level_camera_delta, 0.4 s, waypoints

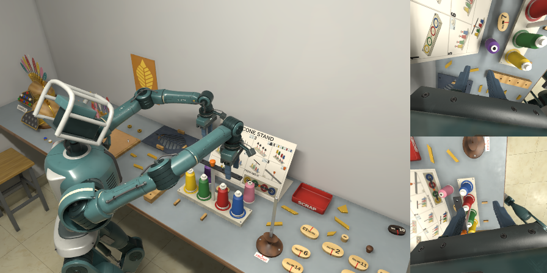R 88 868 992, 2 100 0, -48 1 -88, 60. L -9 954 1358, 1 100 3, -56 3 -82, 36. Base. Camera 1204, -1 58 82, 100 2 0

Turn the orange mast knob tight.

R502499496500500500500 L500500500 B500500500
